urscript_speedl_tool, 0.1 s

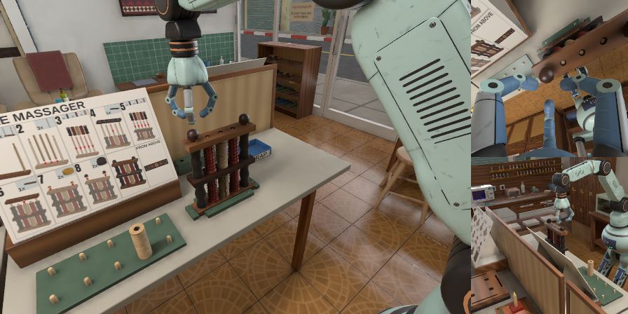R -111 233 559, 1 100 -1, 91 -1 -42, 38, tips 0 -27 133, 23 13 133, -23 13 133. Base. Camera 1360, -1 53 85, 100 2 0

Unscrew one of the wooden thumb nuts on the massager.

speedl(in_tool([-0.002, -0.020, 0.109, 0.02, 0.08, -0.08]), a=5)
rq_move(187)
set_thumb([0.000, 0.000, 0.000])
set_index([0.000, 0.000, 0.000])
set_middle([0.000, 0.000, 0.000])
set_base([0.000, 0.000, 0.00])
